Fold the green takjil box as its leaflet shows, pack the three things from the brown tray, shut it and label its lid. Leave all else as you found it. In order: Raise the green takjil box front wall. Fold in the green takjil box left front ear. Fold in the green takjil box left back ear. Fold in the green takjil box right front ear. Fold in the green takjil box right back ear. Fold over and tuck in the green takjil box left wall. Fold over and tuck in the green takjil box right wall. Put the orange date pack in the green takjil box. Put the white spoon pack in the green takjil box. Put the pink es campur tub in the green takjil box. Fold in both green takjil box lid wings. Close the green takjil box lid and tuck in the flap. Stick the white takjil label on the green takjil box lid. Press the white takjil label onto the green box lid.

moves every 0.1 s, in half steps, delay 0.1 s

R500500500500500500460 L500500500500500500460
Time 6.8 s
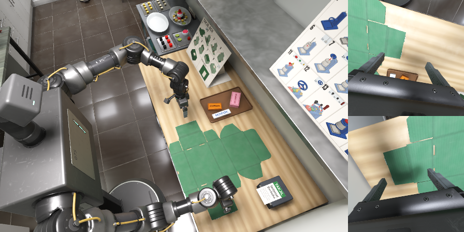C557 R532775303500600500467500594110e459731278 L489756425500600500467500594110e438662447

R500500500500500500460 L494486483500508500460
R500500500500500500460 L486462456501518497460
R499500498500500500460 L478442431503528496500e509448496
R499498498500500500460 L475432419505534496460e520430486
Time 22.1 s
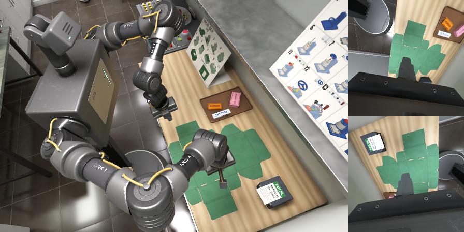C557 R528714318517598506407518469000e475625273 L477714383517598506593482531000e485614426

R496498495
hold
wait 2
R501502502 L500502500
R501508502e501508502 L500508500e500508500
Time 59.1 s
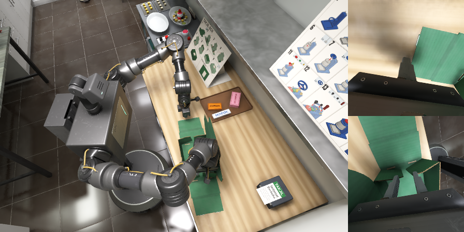C557 R512777335485599497402485486037e484684296 L493792434500600500515500401000e486693486

hold
R496532497500498500500
R496532497502498495495
R499532498503498492500
R500534496501500493493
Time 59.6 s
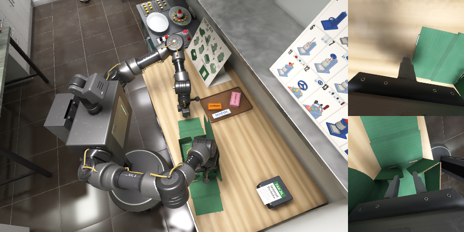C557 R512777336491600498402490486032e483684293 L493793434500600500515500401000e486693486

R497532495501500493500
R496532495501500493497
R497532495501500493500
R496530495502500495500
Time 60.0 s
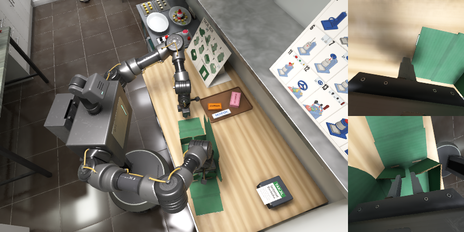C557 R513778336500600500401500486025e482684289 L493793434500600500515500401000e486693486

R496530495502500499500
R496528495
hold
hold
L504512494e504500489
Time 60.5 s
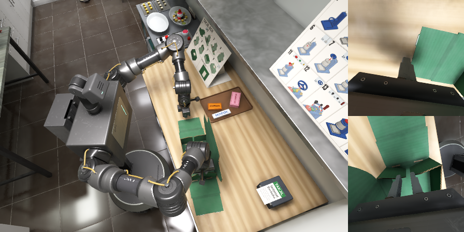C557 R513778336503600501401503486024e481684288 L493793434500600500515500401000e486693486

L507520490500498500500
L506518489
L506510489
L505504487
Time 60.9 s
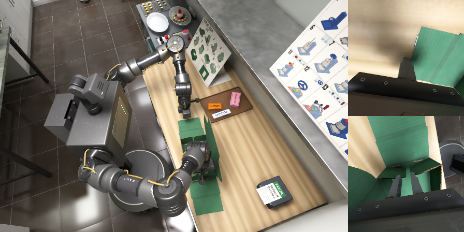C557 R513778336503600501401503486024e481684288 L494795433500600500516500401000e487694484

L505502487
L503498488
L503494488
L505486487488500499500
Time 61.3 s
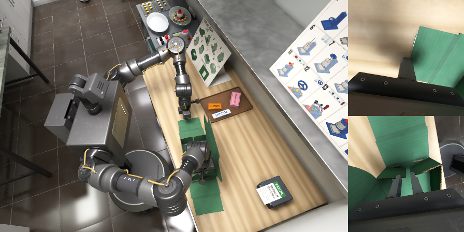C557 R513778336503600501401503486024e481684288 L494795432500600501516501401000e487693482

L506478484474500497500
L507470481466500494500
L506468484464500495500
L509464476463502495500
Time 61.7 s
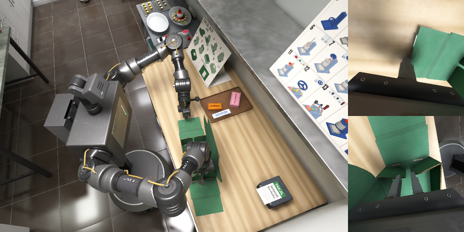C557 R513778336503600501401503486025e481684288 L494791430503599485515485402000e481694496

L509462467464500495500
L511462457469500495500
L512470450476500496500
L511484444486500498500
